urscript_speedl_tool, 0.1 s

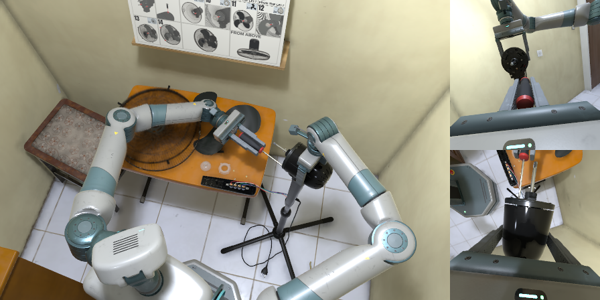R 250 1276 543, 3 100 -1, 67 -1 74, 108. L 83 1334 653, 74 -6 -67, -66 10 -75, 30. Base. Camera 2259, -3 90 44, 100 3 0

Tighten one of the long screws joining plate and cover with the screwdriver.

speedl(in_tool([0.000, 0.000, 0.000, 0.00, 0.00, 0.00]), a=5) # right
rq_move(60) # right
speedl(in_tool([-0.005, -0.002, 0.001, -0.01, 0.00, -2.09]), a=5) # left
rq_move(255) # left
set_base([0.000, 0.000, 0.00])
